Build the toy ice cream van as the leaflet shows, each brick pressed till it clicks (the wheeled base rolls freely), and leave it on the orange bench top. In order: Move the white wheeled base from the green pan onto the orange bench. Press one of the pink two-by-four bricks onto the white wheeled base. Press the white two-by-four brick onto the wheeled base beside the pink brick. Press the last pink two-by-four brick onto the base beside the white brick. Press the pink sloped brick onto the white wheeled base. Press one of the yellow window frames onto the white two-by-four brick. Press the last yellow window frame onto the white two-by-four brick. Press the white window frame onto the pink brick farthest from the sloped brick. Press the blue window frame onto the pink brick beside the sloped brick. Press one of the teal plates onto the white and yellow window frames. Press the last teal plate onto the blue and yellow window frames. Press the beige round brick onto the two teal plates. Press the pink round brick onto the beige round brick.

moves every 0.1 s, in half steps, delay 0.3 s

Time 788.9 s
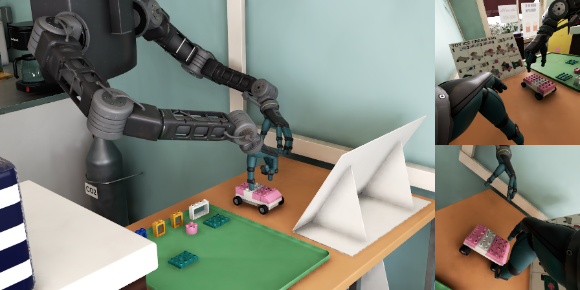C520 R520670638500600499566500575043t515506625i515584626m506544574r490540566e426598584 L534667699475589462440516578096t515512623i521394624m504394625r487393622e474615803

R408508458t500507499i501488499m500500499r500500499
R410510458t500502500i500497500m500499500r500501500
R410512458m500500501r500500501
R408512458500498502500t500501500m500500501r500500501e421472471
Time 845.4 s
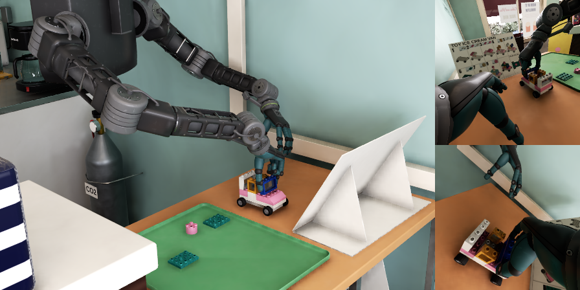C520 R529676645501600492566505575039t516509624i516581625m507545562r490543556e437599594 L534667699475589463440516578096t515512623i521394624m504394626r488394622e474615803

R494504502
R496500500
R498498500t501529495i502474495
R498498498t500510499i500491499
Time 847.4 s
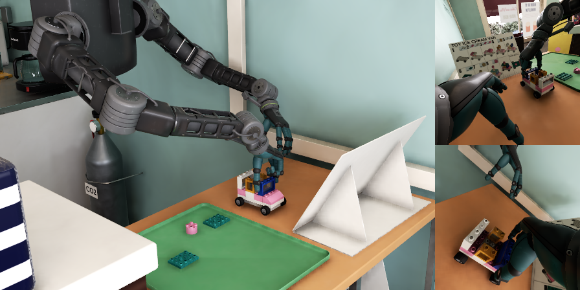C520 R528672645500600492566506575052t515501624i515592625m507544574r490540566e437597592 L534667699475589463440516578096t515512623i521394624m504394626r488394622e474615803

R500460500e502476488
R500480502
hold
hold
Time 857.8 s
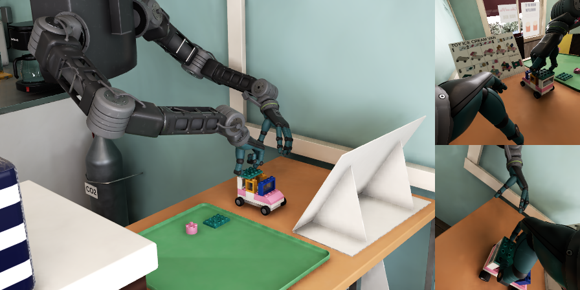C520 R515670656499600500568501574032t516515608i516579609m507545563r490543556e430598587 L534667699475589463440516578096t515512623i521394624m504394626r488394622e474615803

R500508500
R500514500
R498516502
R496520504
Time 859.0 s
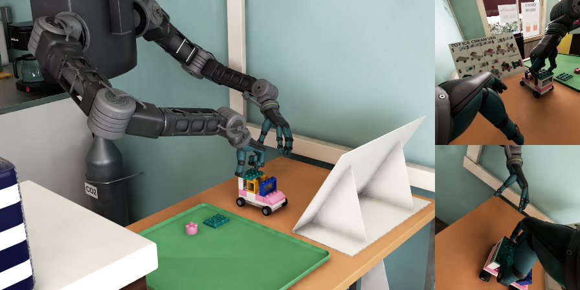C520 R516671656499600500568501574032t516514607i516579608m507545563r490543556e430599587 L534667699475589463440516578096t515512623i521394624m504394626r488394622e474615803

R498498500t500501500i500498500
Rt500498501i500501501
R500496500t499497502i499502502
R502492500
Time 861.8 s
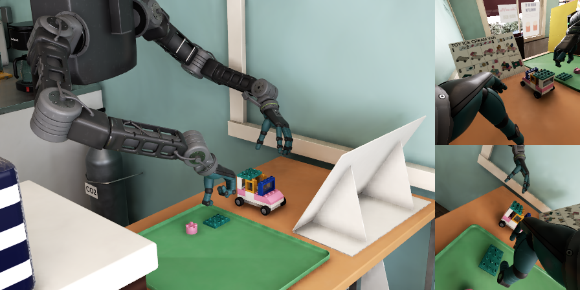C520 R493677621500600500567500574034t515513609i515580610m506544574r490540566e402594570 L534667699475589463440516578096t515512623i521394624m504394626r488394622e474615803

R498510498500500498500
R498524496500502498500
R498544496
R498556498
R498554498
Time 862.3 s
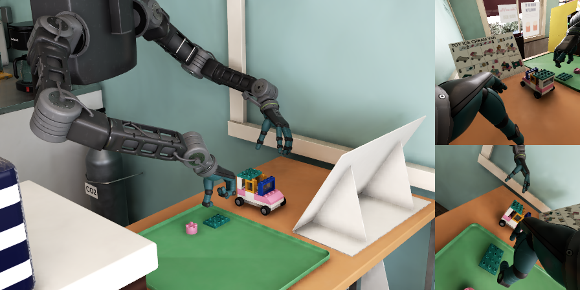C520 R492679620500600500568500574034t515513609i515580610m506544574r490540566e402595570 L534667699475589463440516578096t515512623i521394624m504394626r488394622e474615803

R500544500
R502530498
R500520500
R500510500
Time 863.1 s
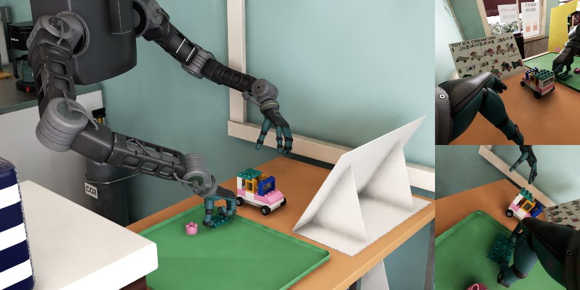C520 R492692620501600500568499574033t516513608i515580609m506544574r490540566e404601574 L534667699475589463440516578096t515512623i521394624m504394626r488394622e474615803

Rt499502500i500497500m500500499
Rt499505500i500494500m500500497r500500497
Rt500506499i501493499
Rm500500497r500500497
Rm500500497r500500497
Rm500500497
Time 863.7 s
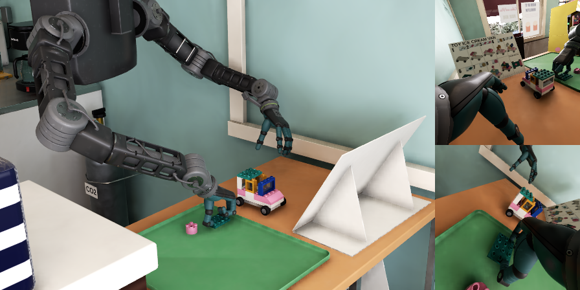C520 R492692620501600500568500574032t516515608i516580609m506544572r490540564e404601574 L534667699475589463440516578096t515512623i521394624m504394626r488394622e474615803

Rm500500497r500500497
hold
R498498502m500500497r500501497
R498486502
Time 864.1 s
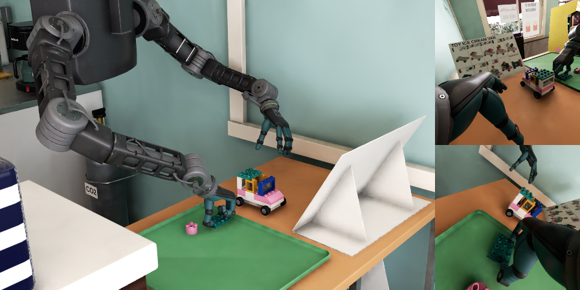C520 R492692620501600500568500574032t516515608i516580609m506544569r490540561e404601574 L534667699475589463440516578096t515512623i521394624m504394626r488394622e474615803

R502458502t500506499m500500497r500501498e499476486
R506428502r500501498e497462480
R521414513m500501498
R545420532500498500500r499501499
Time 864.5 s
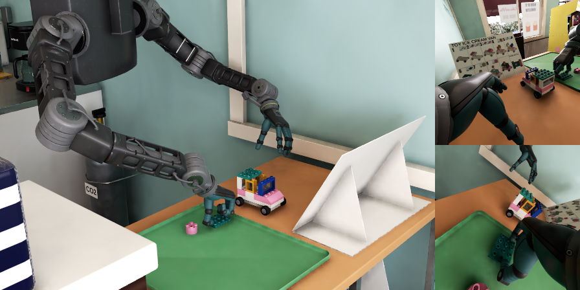C520 R492690620500600500568500574030t516516608i516578609m506544566r490541558e403599573 L534667699475589463440516578096t515512623i521394624m504394626r488394622e474615803

R566432549
R578442555500498502500
R584454557
R588468562500498500500e586500544
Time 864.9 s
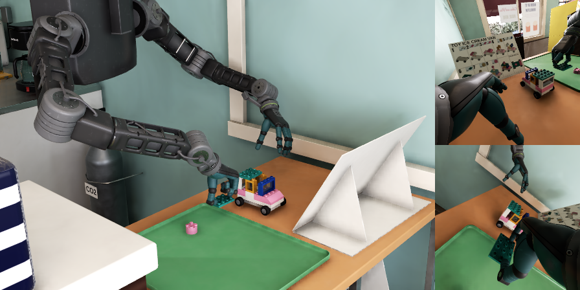C520 R499673625501600500567500574030t516517608i516578609m506545563r490543556e409594572 L534667699475589463440516578096t515512623i521394624m504394626r488394622e474615803

R586482562e584500551
R580494555e576502555
R562506543
R533520523500498500500
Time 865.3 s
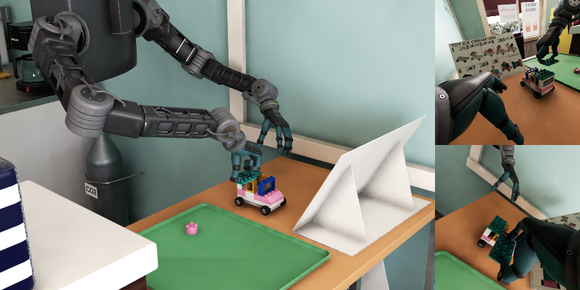C520 R517665638500600500566500575030t516517608i516578609m506545563r489543556e427594582 L534667699475589463440516578096t515512623i521394624m504394626r488394622e474615803

R512522508
R502516500
hold
R500502500
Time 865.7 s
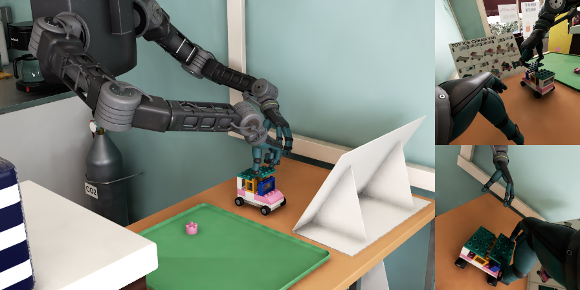C520 R528667645499600500566501576030t516517608i516578609m506545563r489543556e435596590 L534667699475590463440516578096t515512623i521394624m504394626r488394622e474615803

hold
hold
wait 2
R496502500502498498500
R494504502502496496500
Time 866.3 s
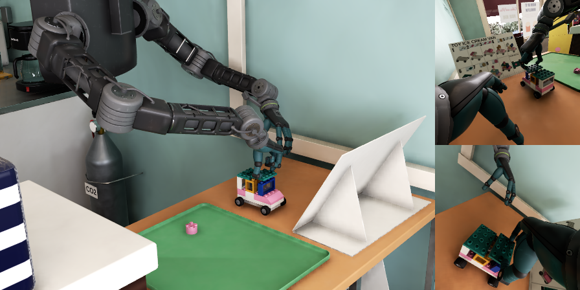C520 R528668645500600500566500576030t516517608i516578609m506545563r489543556e435596590 L534667699475589463440516578096t515512623i521394624m504394626r488394622e474615803

R494506502
R496504502
R498504502
R498504502
R500506502
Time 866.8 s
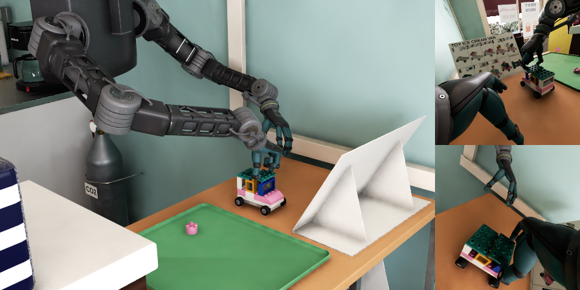C520 R527669646502600501564498577030t516517608i516578609m506545563r489543556e434597589 L534667699475589463440516578096t515512623i521394624m504394626r488394622e474615803

R500506500
R500504500
hold
hold
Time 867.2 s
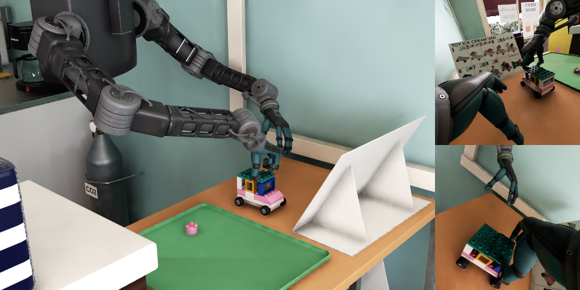C520 R527670646501600501564498577030t516516608i516578609m506545563r489543556e434598590 L534667699475589463440516578096t515512623i521394624m504394626r488394622e474615803

R498508500
R500514500
R498518500
R496520502
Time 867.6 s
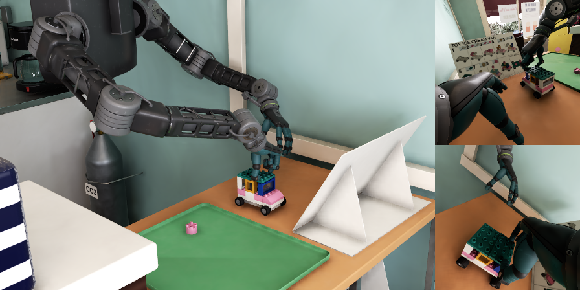C520 R527670646502600501564498577030t516516607i516578609m506545563r489543556e434598590 L534667699475589463440516578096t515512623i521394624m504394626r488394622e474615803

R496524504
R496524502
R494528504
R494532506
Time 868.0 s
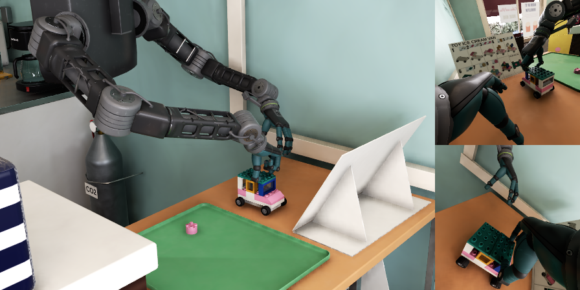C520 R527671646502600501564498577030t516516607i516578608m506545563r489543556e434598590 L534667699475589463440516578096t515512623i521394624m504394626r488394622e474615803

hold
hold
R488522509502498502500
R488512509
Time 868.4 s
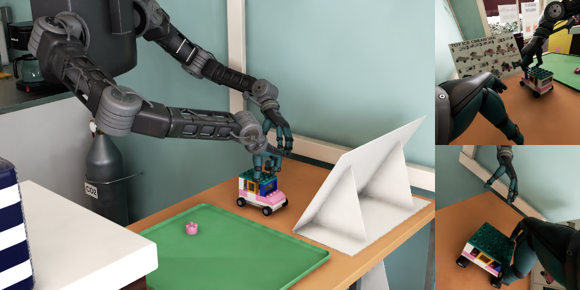C520 R528671645502600500565498576030t515516607i516578608m506545563r489543556e434598591 L534667699475589463440516578096t515512623i521394624m504394626r488394622e474615803

R492506508
R496500504t500504500i500496500
Rt500501500i500499500
Rt500499500i500501501
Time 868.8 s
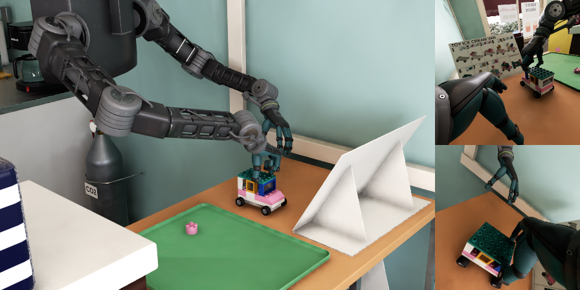C520 R527671646501600501564499577030t516516607i516578608m506545563r489543556e434599590 L534667699475589463440516578096t515512623i521394624m504394626r488394622e474615803

Rt499497502i499503505
R500500500
R498498500t499498501
R498498500t500499500i500504502
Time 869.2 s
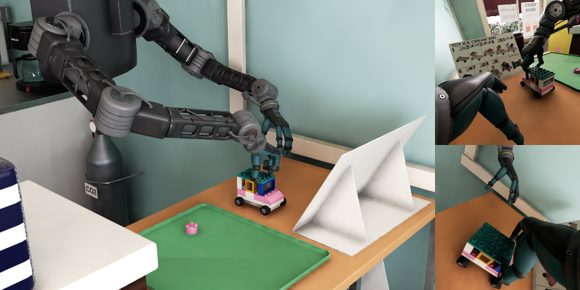C520 R527671646501600501564498577031t516515608i516578610m506545563r489543556e434599590 L534667699475589463440516578096t515512623i521394624m504394626r488394622e474615803

R498498500
Ri500504501
hold
hold
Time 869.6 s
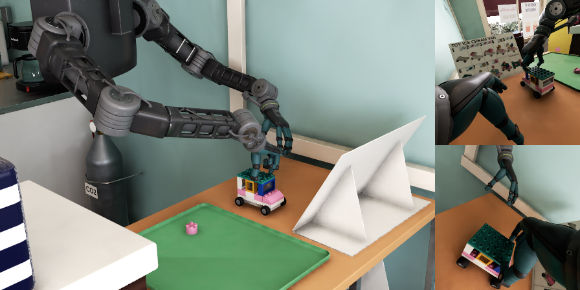C520 R526670646501600501564498577035t515513609i515580613m506545563r489543556e433598590 L534667699475589463440516578096t515512623i521394624m504394626r488394622e474615803

Rt500499502i500498498m500499504r500499504
R502494500m500500506r501498506
R500486500t500500501m500500506r501497507
R500470500i500500499m500500506r500499505
R500454500m500499505r500500504
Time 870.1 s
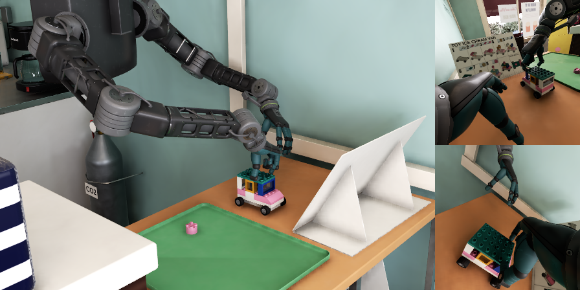C520 R526670646501600501564498577035t515512610i515581612m506544565r489542558e434598590 L534667699475589463440516578096t515512623i521394624m504394626r488394622e474615803

R502452500e503474486
R500464500
R500480500m500500501r500500501
R500492500
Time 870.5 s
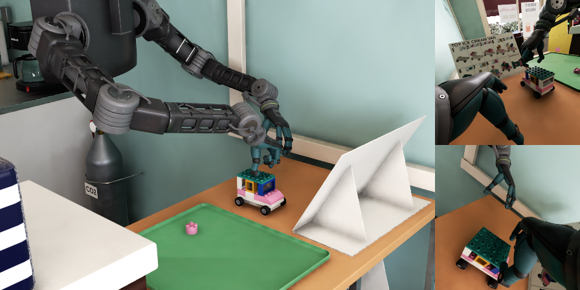C520 R526662646502600501564498577035t515513610i515581611m506543573r490540565e434594587 L534667699475589463440516578096t515512623i521394624m504394626r488394622e474615803

hold
hold
hold
Rt500500501i500501502m500500501
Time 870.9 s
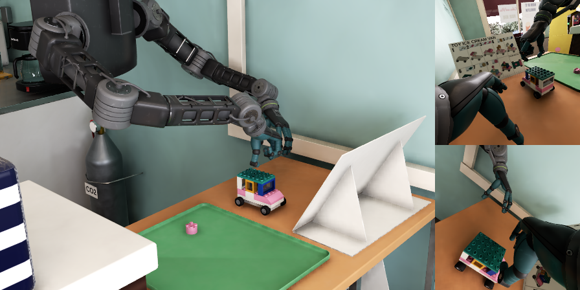C520 R526658646501600501564498577034t515513610i515581611m506543574r490540566e434593586 L534667699475589463440516578096t515512623i521394624m504394626r488394622e474615803

Rt501496506i501507508m499501511
Rt502488512i503516513m498514534
Rt500480511i505520510m499537546
Rt497482506i507515504m501557536
Rt499488501i506507500m502548515
Rm501527502
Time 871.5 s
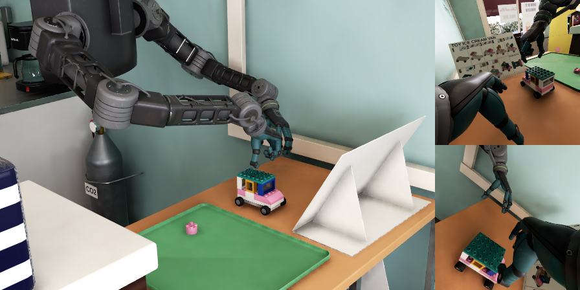C520 R527658646501600501564498577053t517504620i517595623m505549600r490540566e434593586 L534667699475589463440516578096t515512623i521394624m504394626r488394622e474615803

Rm500510499
Rt500499500
R494500498500502500500t500511501i500484501m500488500
R486500491500506500500m500488500
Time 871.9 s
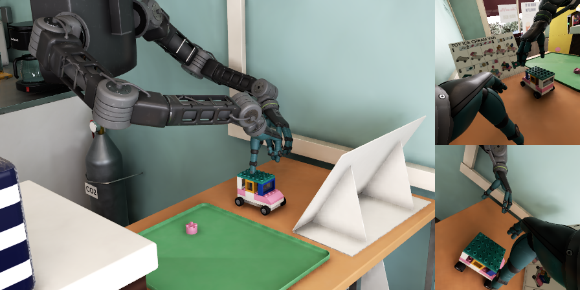C520 R527658646501600501564498577096t515488623i524605624m506604625r490540566e434593586 L534667699475589463440516578096t515512623i521394624m504394626r488394622e474615803

R475500479500514500500t500514501i500487500m500488500
R459502466500522500500i500489500m500488500
R446504456500528500500i500489500m500488500
R438506451500532500500i500495500m500488500
